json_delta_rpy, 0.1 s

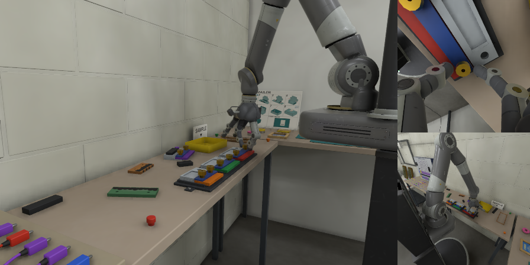R 435 -12 853, 5 -3 -100, 92 -38 5, 33, tips 0 -29 175, 30 124 157, 0 27 178, -30 121 160. Base. Camera -129 963 1085, 64 -75 -17, -76 -65 1

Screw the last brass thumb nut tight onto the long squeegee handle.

{"arm": {"rotation": {"roll": 0.3, "pitch": -0.1, "yaw": 11.8}, "ring": {"ring_x": 0.0, "ring_y": 0.9, "ring_z": -0.9}}}
